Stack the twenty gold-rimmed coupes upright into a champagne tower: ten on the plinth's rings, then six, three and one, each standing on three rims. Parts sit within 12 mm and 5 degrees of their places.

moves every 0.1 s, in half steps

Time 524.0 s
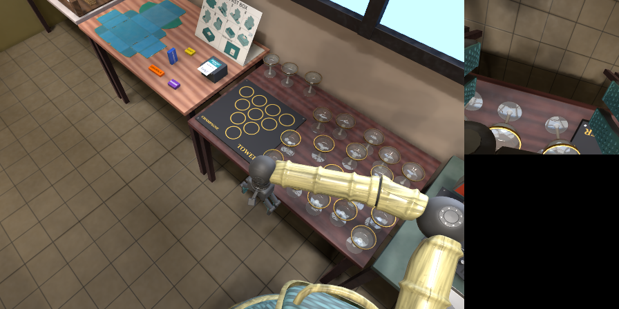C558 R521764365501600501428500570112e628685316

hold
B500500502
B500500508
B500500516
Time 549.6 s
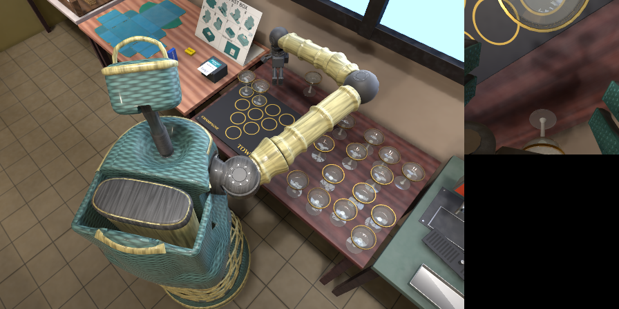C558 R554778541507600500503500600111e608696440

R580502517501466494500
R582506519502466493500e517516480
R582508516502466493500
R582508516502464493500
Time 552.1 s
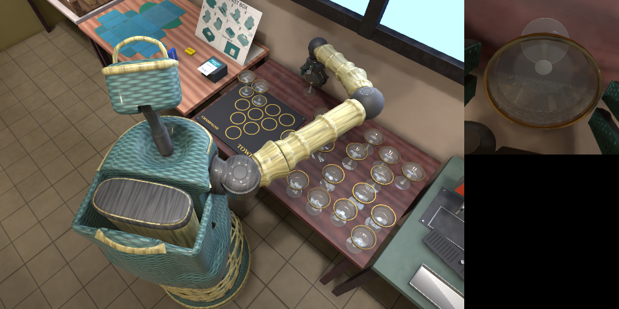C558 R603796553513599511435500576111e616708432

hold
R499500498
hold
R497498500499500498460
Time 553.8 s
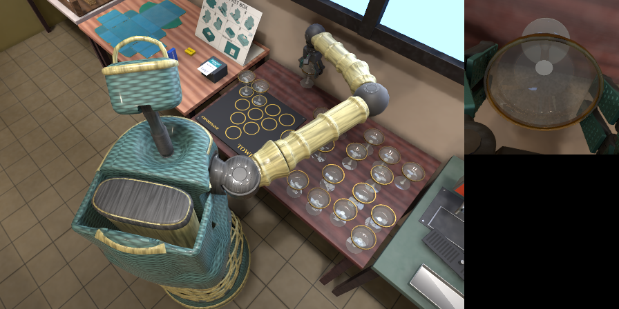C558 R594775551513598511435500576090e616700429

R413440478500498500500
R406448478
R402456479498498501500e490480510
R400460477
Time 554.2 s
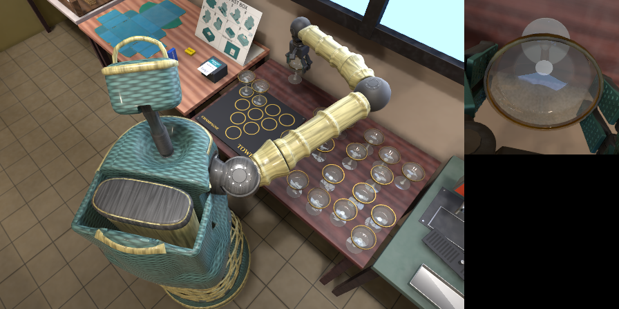C558 R575764546513598512434500575090e614693429

R398464477498496501500
R396466478
R396470478
R393470478500498500500
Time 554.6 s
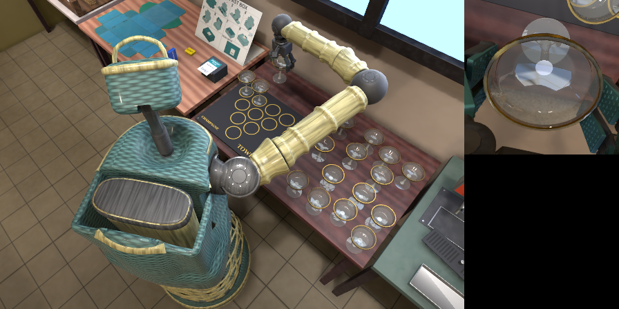C558 R554757541513598512433500574090e610688433

R395470476e474480529
R398470477498498501500
R398472477498496501500
R398476477
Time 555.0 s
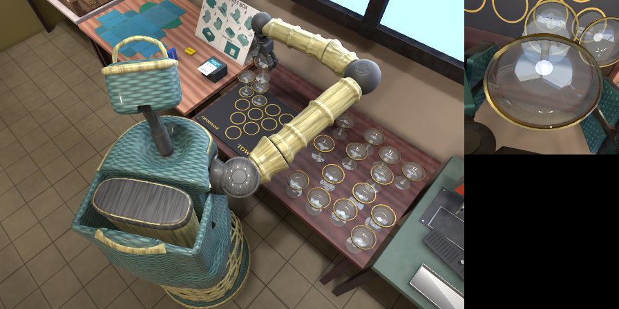C558 R532751536513598512431500573090e604683440

R403490478
R416512481498498501500
R431542484
R446570488500498500500e480528537
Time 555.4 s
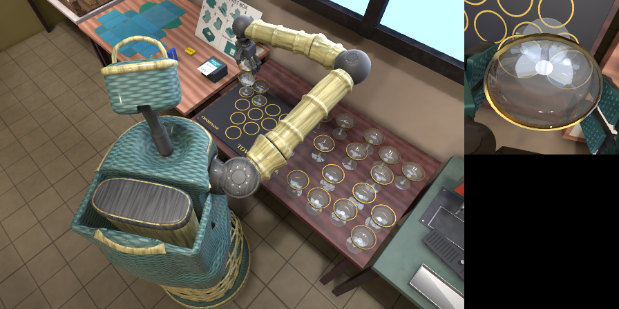C558 R513753532512599512431500572090e597680447

R463590490500498500500
R478600494
R490598497501498502500
R497590500
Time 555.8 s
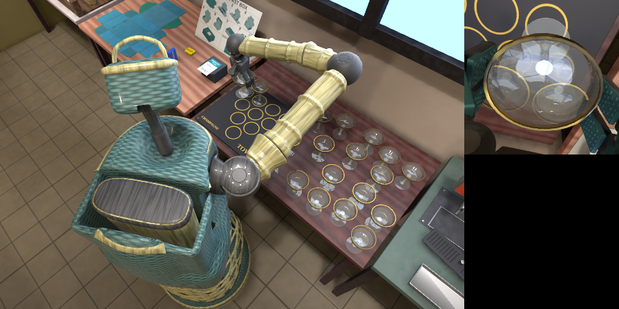C558 R508774530512599512430500571090e595688454

R500572500500498500500
R500548500
R497526500e501518504
hold
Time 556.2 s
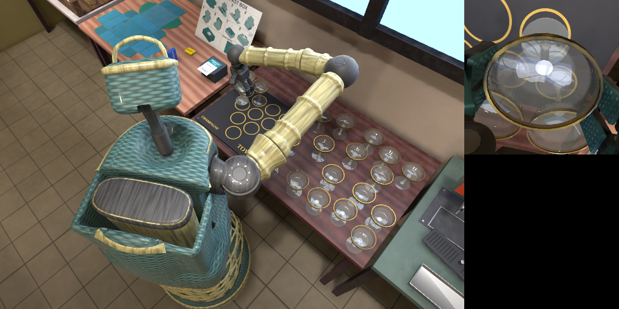C558 R508785530512599512429500570090e594694456

hold
R500498500
hold
R500502500
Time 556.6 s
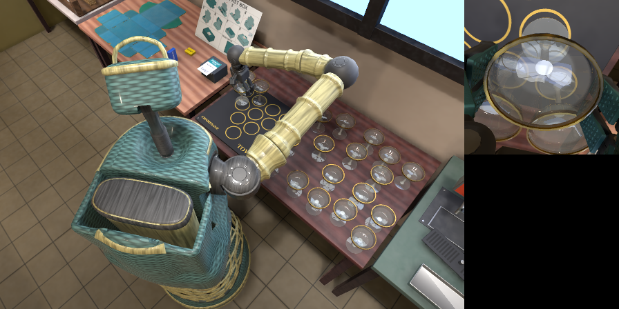C558 R508786530512599512429500570090e594694456

R500508500
R500518500
R500524500
R500526500
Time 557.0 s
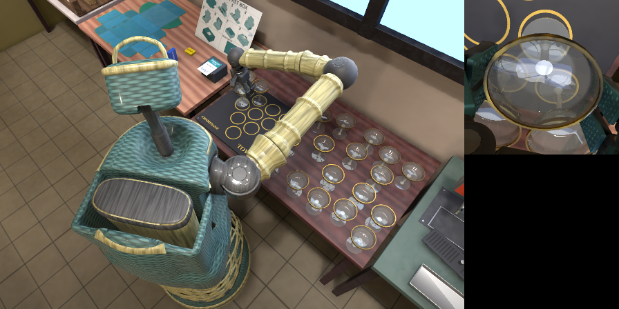C558 R508790530512599512429500570090e594696457

R500520500
R498514501
R498506501
R500504500500500500522
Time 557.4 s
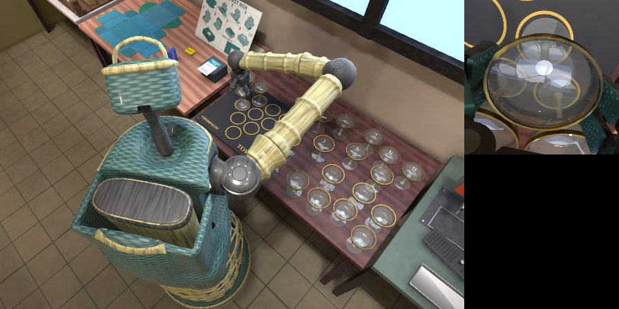C558 R508793531512599512429500570090e594698457

hold
hold
hold
hold
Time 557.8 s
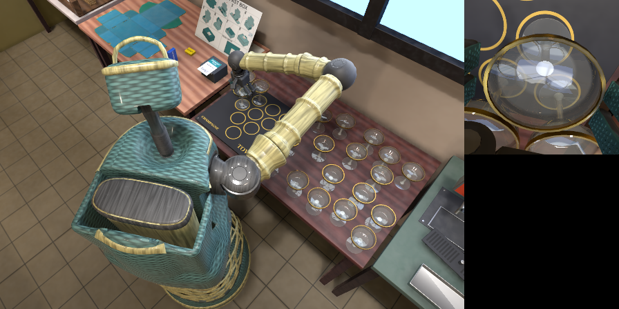C558 R508793531512599512429500570112e594698457

hold
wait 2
R499488498
R499474498
R500454500
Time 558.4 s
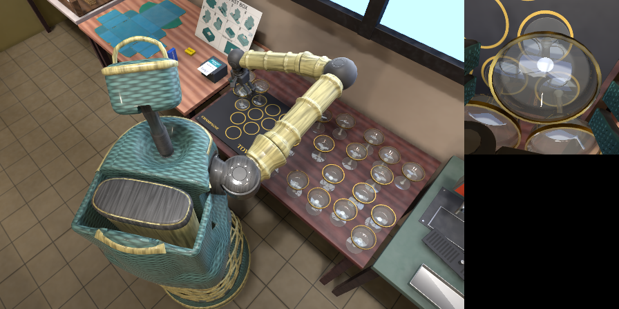C558 R508790530512599512429500570112e594696457

R498438501e506476488
R497430500
R499436498500500500500
R500450500
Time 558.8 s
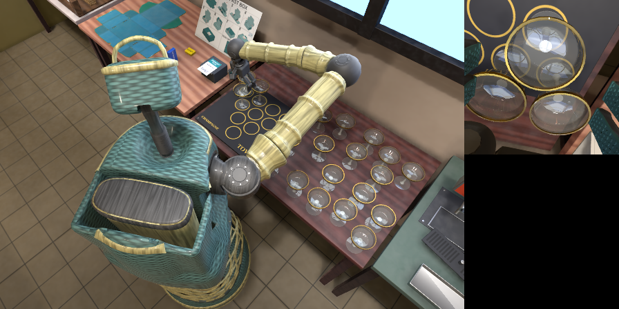C558 R508776530512599512429500570112e595690454

R500468500
R500484500
hold
hold
hold
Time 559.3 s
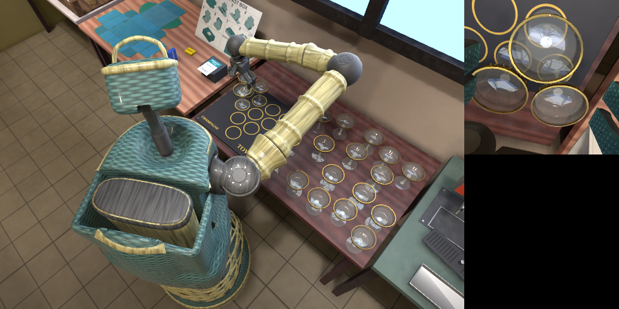C558 R508773530512599512429500570112e595688453

B498500495
B492500484
B485500468
R502496496 B478501453
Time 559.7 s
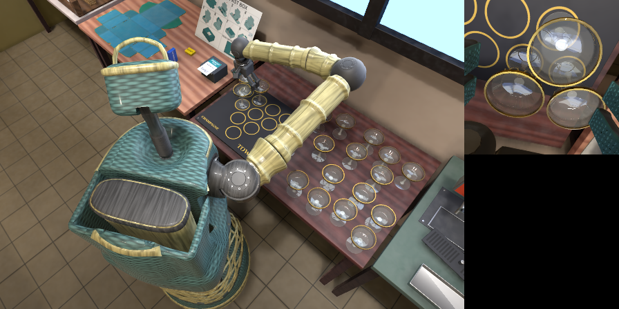C558 R515773525513599511432500574112e598688443

R502496496 B472502440
R502498496 B468502434
R500498497 B466502432
B467502434
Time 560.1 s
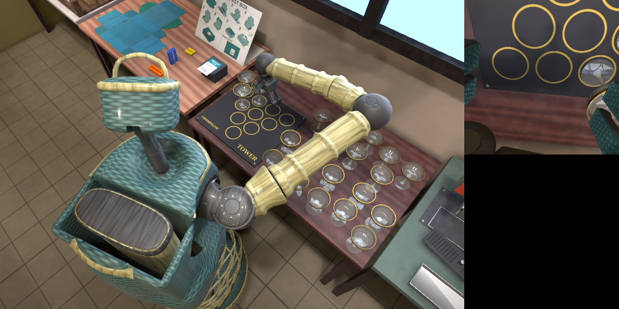C558 R538773500514599509445500584112e607688400

B470502439
B475501450
B483501465
R496502505 B491500481
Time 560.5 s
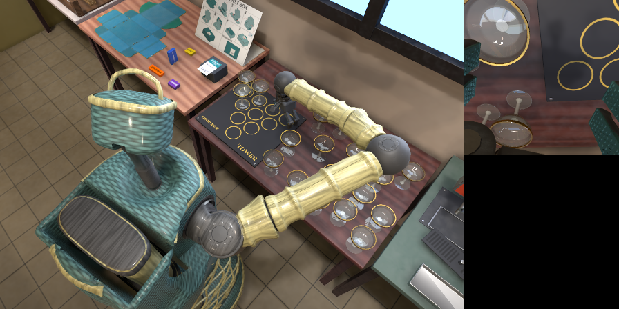C558 R557773469515599507461499592112e609688365

hold
R496502505
hold
hold
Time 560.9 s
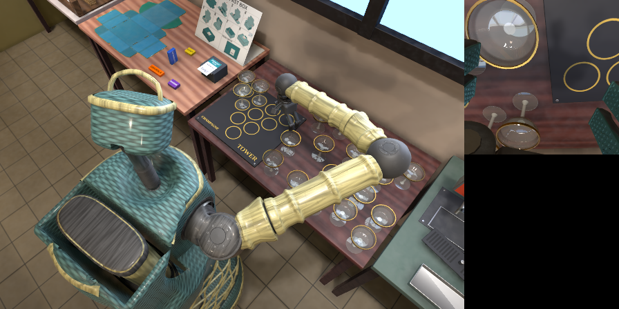C558 R558773468516599507462500592112e608688363

hold
hold
R503504490
R509508478500502500500
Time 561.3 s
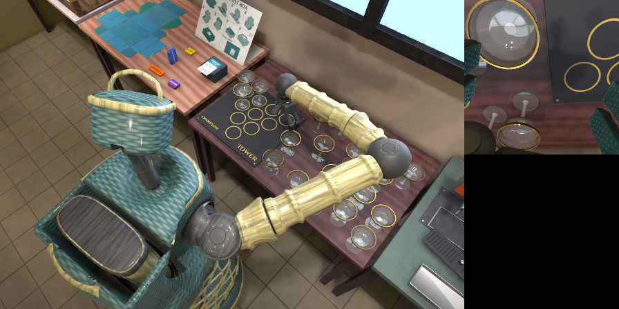C558 R558773467516599507462500592112e608688362

R513514468503512500500
R512518466504522502500
R510516473502528506500
R507512480500532507500
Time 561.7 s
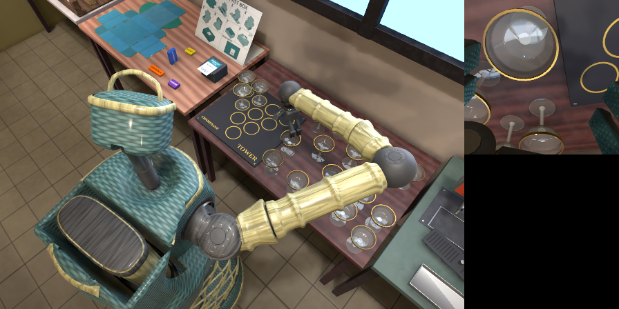C558 R561776461515599507472498596112e611690356

R505512484500534507500
R505512486502534509500
R504510489502534509500
R503510490499536508500e507516490
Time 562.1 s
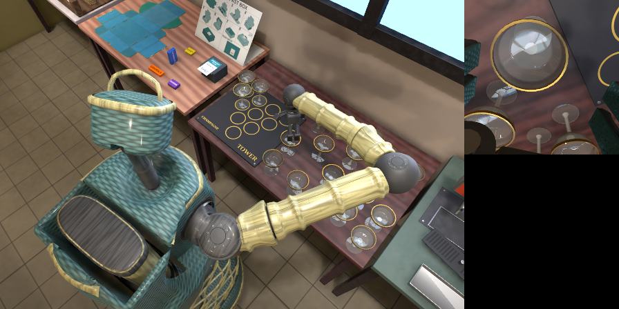C558 R562779458510599504501495600112e612692353

R501510492499534508500
R501512492499534508500
R501514492499534508500
R502516493498534507500
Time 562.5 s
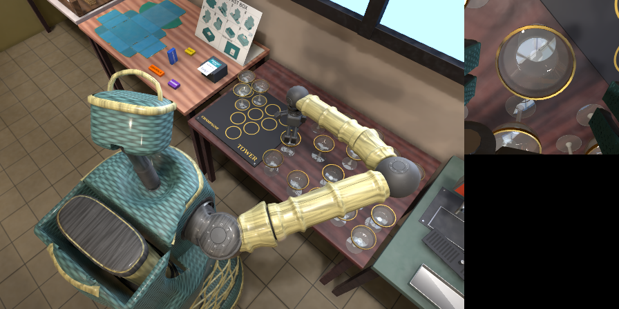C558 R563782456504600502527497596112e614695351

R502518496498532507500
R500518497498526507500
R500512497498514504500
hold
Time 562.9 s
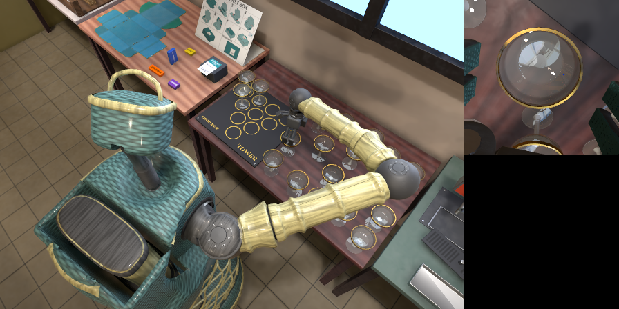C558 R563785455500600500544500590112e614696351

hold
hold
hold
R499514498
R498530497502502499500
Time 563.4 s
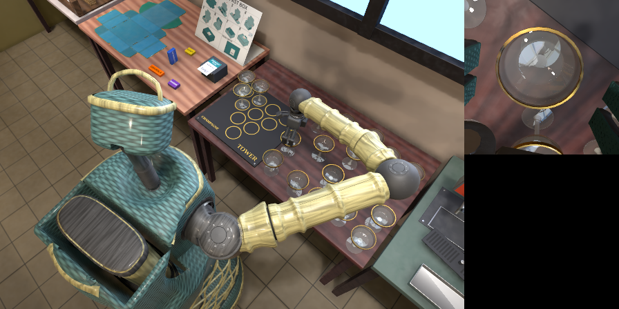C558 R563786455500600500544500590112e614697351

R498544497
R500546497500500500500
R500536500e504524502
R500522500
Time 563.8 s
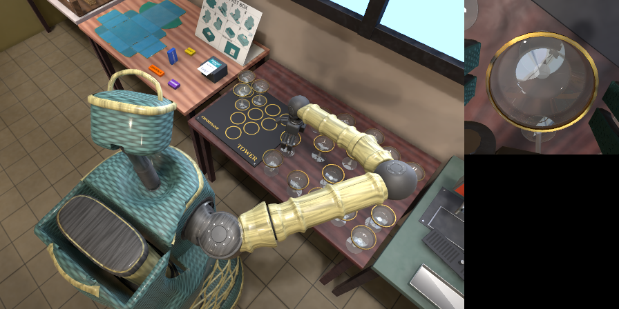C558 R563795454500600500544500590112e615701352

hold
hold
R498500501500500500460
R498500501500500500460
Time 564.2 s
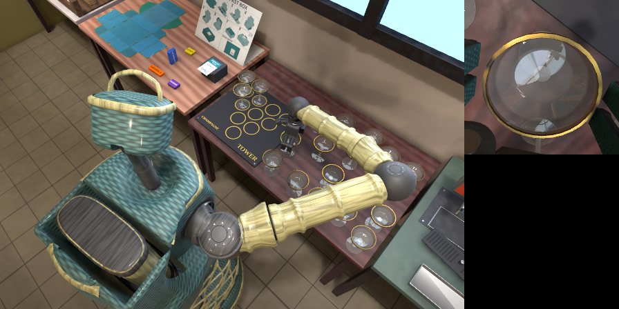C558 R563797454500600500544500590112e615702352

R500500500500500500460
R499498498500500500460
R499502498500500500490
R498500501500500500490
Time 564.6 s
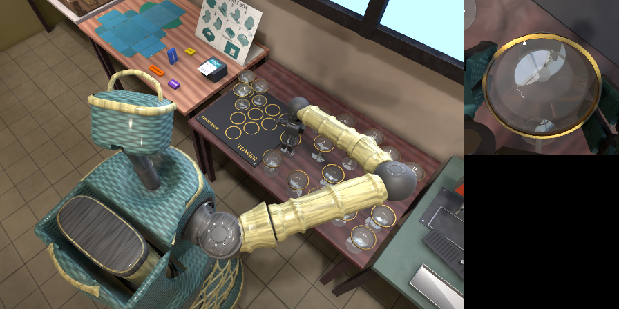C558 R563797454500600500544500590090e615702352

R498498501500500500490
R500486500
R498470501
R493452510
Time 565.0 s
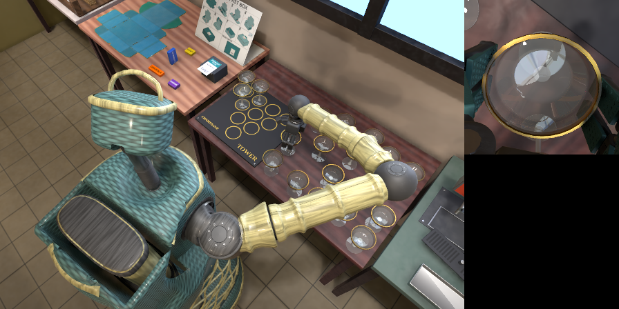C558 R563793454500600500544500590090e615701351

R482442523500504500500
R468446547500514500500
R456456568500526500500
R447472582500532500500e466486588
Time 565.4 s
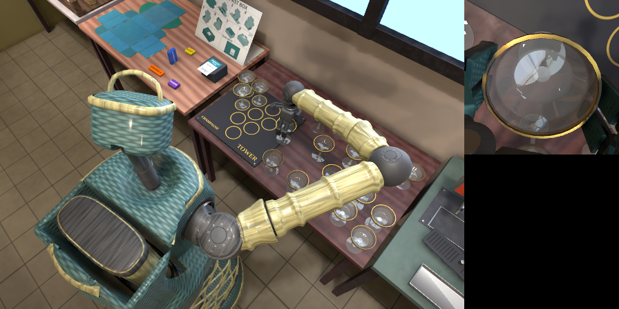C558 R555782466500600500556500583090e611694360

R442480589500536500500e462494593
R440490587500538500500e458494591
R440494587502538499500
R442498589502538499500
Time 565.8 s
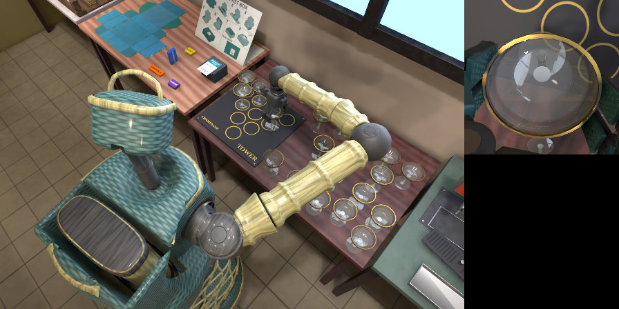C558 R544780482500600499575500567090e601693381

R442498589502538499500
R442502589500538500500
R443506588503538500500
R447512582503536500500
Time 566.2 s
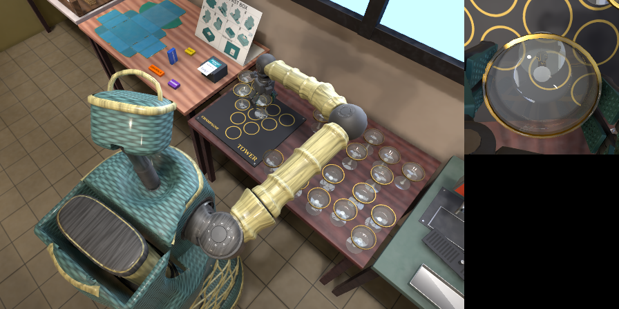C558 R530781503500600500592500540090e588693399

R453518570502530499500
R469522548502520499500
R483522528502512499500
R496512511
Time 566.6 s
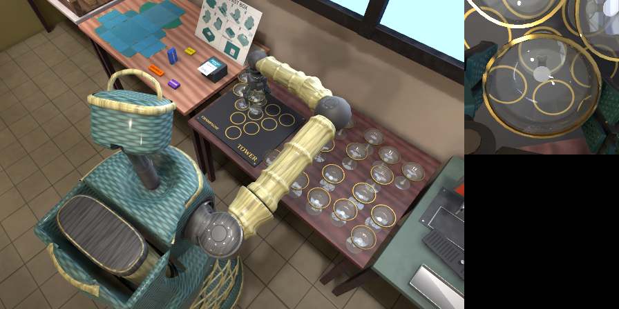C558 R524786512500600500596500527090e579696410

hold
hold
hold
hold
R502506496
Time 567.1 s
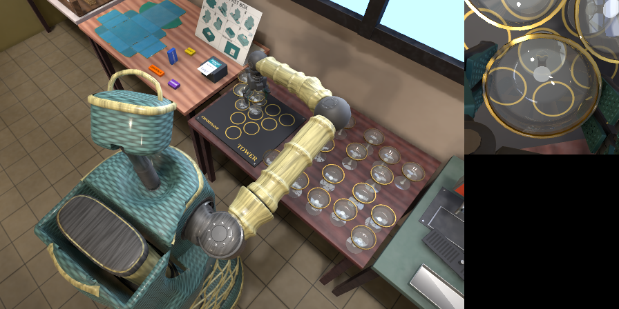C558 R524786513500600500596500527090e579696411

R505516494
R505526494
R503528498
R502526499e504522502
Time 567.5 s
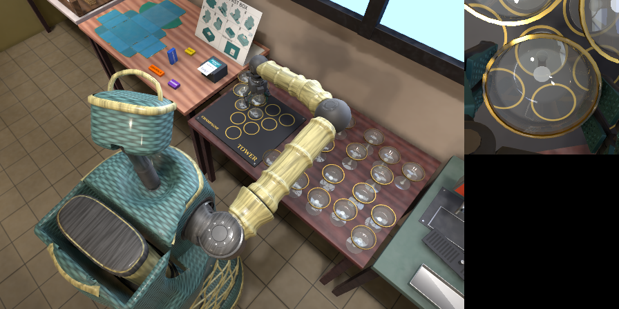C558 R525791512500600500596500527090e580698410

R499518498
R499512498
R500506500500500500521
R500504500
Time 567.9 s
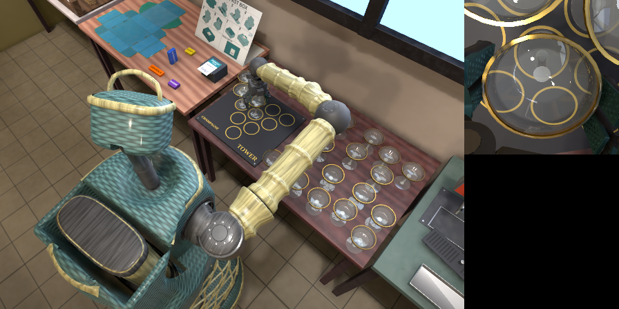C558 R525794512500600500596500527103e580701411

hold
hold
hold
hold
hold
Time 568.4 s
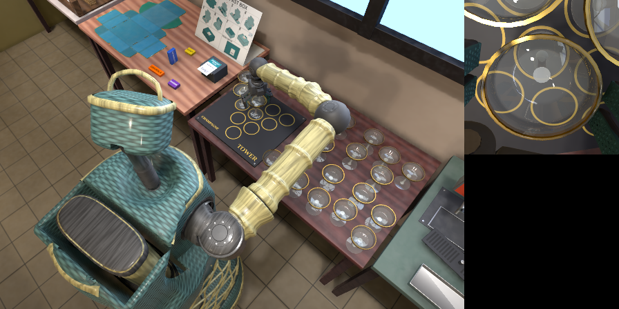C558 R525794512500600500596500527112e580701411

R500486500
R502472499
R508454497
R518444494500496500500
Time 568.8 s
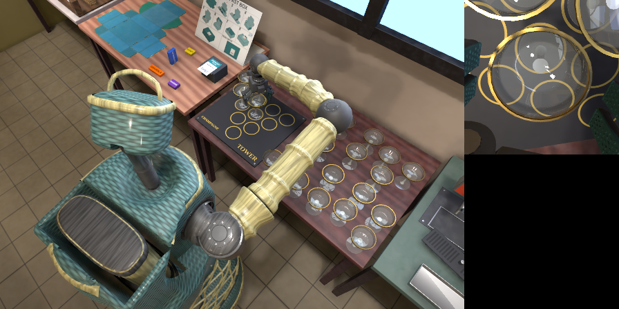C558 R526787511501600500596499527112e581698409

R542444489500488500500
R566456481498480501500
R582472476500472503500
R590484473501466502500
